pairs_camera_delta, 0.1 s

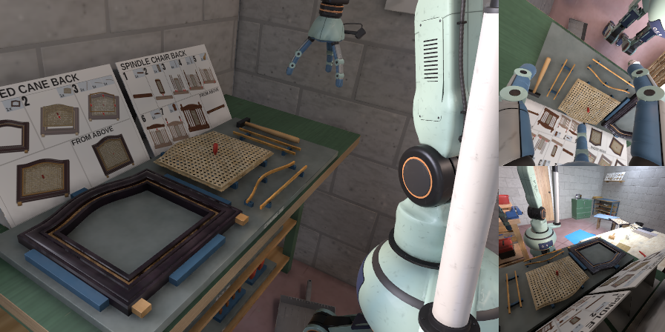R 192 -256 1076, -10 87 48, -48 38 -79, 142, tips 0 -82 147, 71 41 147, -71 41 147. Base. Camera 586, 10 -87 -48

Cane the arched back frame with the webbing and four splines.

position x=-2 y=+0 z=-2 rotation rx=+0.1 ry=+0.1 rz=-0.1 | base forward=+8 left=+19 turn_left=+0.0
